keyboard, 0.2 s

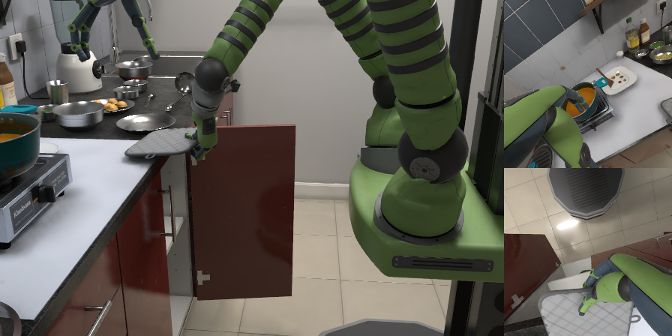R -164 457 1359, -50 44 74, 26 90 -36, 6, tips 14 31 146, 23 52 144, 7 54 144. L -254 182 1053, 0 100 0, 99 0 -11, 118, tips 15 27 141, 23 -110 144, 6 -110 144. Camera 1363, 0 37 93, 100 1 0

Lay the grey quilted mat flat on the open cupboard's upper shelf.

R> d42 r9 w30 k4 q3 l3 x6 thumb 1 0 0
